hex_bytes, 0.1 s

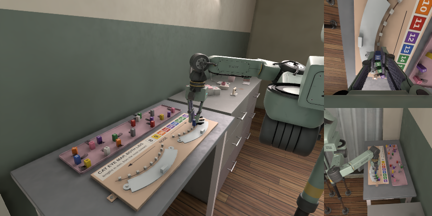R 150 342 711, 0 100 0, -89 0 46, 14. Base. Camera 391, 0 38 92, 100 -1 0

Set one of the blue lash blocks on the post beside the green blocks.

8037F481E800800800ED7800800800
